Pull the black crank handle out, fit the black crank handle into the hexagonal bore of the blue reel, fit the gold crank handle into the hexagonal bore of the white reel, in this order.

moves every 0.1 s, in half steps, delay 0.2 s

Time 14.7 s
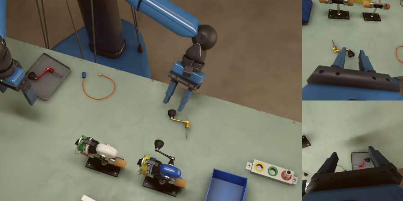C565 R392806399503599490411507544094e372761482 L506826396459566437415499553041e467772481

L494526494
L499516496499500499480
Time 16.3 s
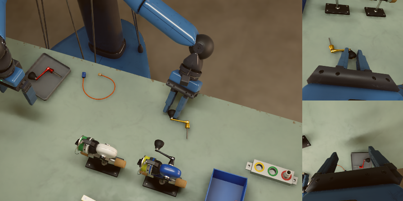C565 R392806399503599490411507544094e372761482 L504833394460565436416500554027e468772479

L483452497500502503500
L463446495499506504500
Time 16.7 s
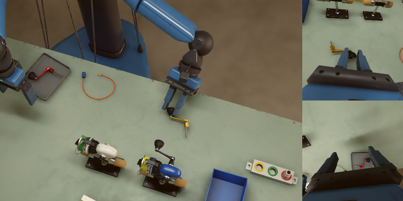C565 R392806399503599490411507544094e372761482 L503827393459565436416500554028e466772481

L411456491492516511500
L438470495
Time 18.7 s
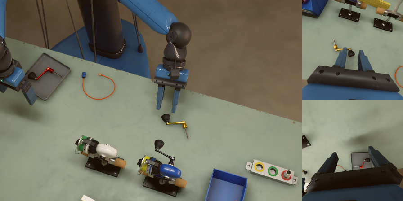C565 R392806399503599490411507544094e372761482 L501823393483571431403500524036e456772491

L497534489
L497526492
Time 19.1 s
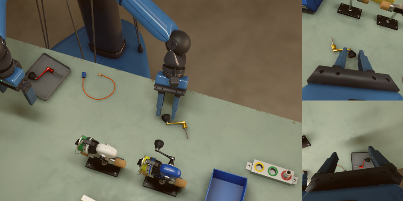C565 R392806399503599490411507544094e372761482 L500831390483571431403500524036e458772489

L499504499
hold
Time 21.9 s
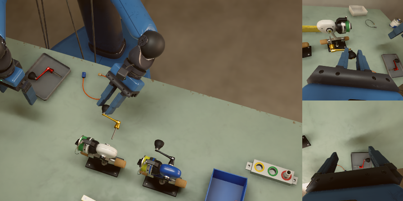C565 R392806399503599490411507544094e372761482 L455802384439557444430495571026e460772491

L500500494
L499500499
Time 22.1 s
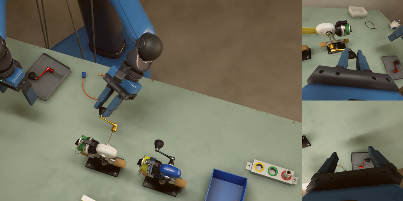C565 R392806399503599490411507544094e372761482 L454801382439557444430495571026e460772489

hold
hold
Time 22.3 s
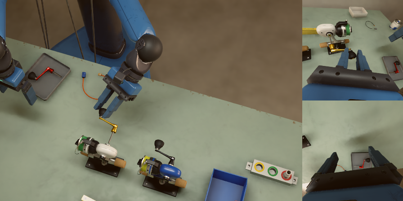C565 R392806399503599490411507544094e372761482 L454801382439556444430495571026e461772489

hold
L499500499
L499500496
L497500494
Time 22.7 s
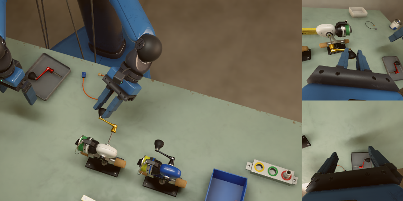C565 R392806399503599490411507544094e372761482 L454801382439556444430495571026e461772489

L497500494
L498498493
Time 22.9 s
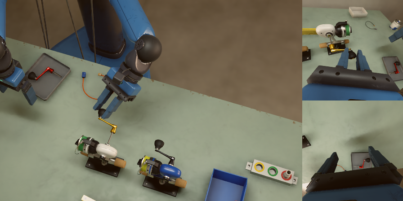C565 R392806399503599490411507544094e372761482 L454801381439556444430495571026e461772488

L498498493
hold
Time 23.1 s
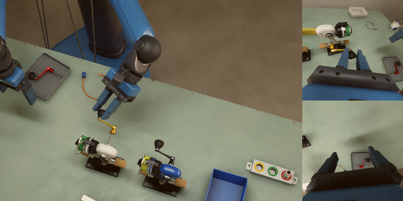C565 R392806399503599490411507544094e372761482 L453801380439556444430495571026e461772488

hold
hold
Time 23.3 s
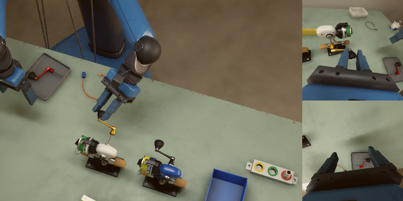C565 R392806399503599490411507544094e372761482 L453801380439557444430495571026e461772487

L500500497500502500500
L500498494
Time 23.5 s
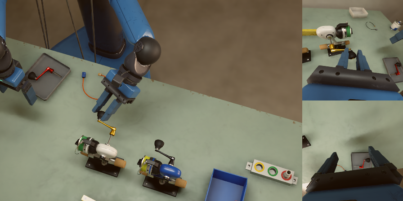C565 R392806399503599490411507544094e372761482 L453801379439557444430495571026e461772487

L500498492501502499500
L498500490
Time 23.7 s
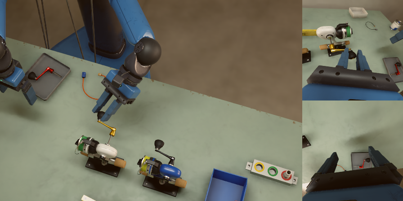C565 R392806399503599490411507544094e372761482 L453801379439556445431495572026e461772487

L497500489
L497498489
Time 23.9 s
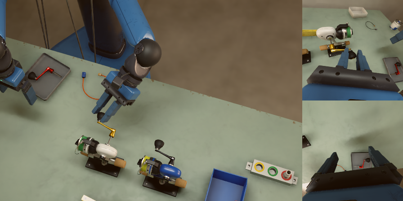C565 R392806399503599490411507544094e372761482 L453801378439557446431495572026e462772485

L498498487
L497498486
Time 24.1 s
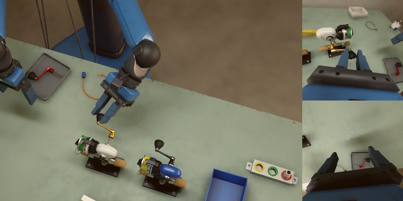C565 R392806399503599490411507544094e372761482 L452801377439557445431495572026e462772485

L497498486
L498498487
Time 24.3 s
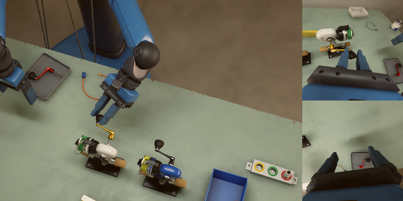C565 R392806399503599490411507544094e372761482 L452801376439557446431495572026e462772484

L498500487
L497500486
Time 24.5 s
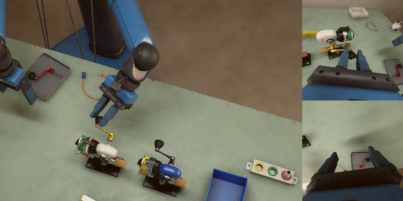C565 R392806399503599490411507544094e372761482 L452801375439558446431495572026e463772483

L497498486
L497498486
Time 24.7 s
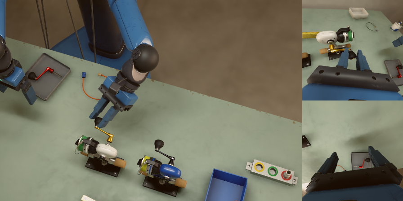C565 R392806399503599490411507544094e372761482 L451801374439557446431495572026e463772482

L497500489
hold
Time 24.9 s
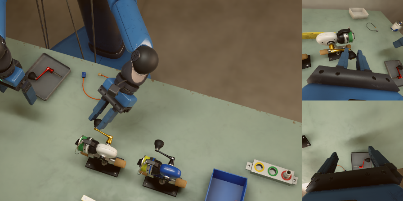C565 R392806399503599490411507544094e372761482 L451801373439558446431495572026e463772481

L501498496
hold
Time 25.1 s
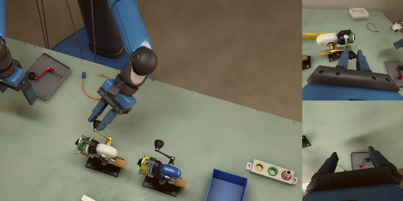C565 R392806399503599490411507544094e372761482 L450801372439558446431495572026e464772480

hold
L500500500500500500500
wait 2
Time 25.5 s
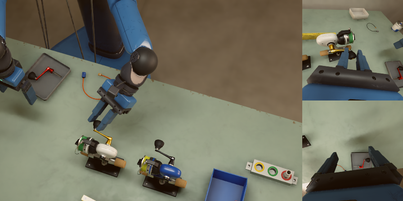C565 R392806399503599490411507544094e372761482 L450801372439558446431495572026e464772480

hold
hold
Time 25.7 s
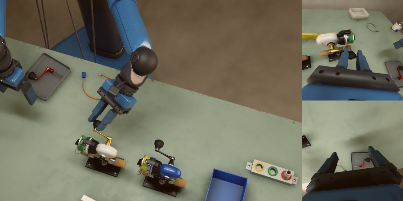C565 R392806399503599490411507544094e372761482 L450801372439558446431495572026e464772480

hold
hold
hold
L500500500500500500526
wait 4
